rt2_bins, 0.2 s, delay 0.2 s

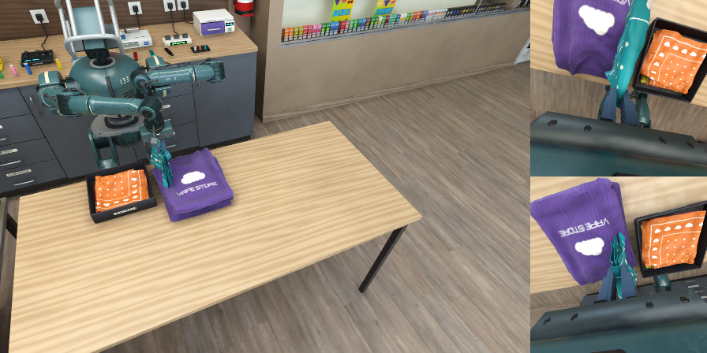R 480 114 260, -10 2 -99, -1 -100 -2, 10. L 325 117 258, 11 2 -99, 0 -100 -2, 9. Base. Camera 1480 34 1102, -61 34 -72, 43 90 6

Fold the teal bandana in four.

0 128 124 120 134 128 129 251 128 124 120 135 127 128 244 128 128 128
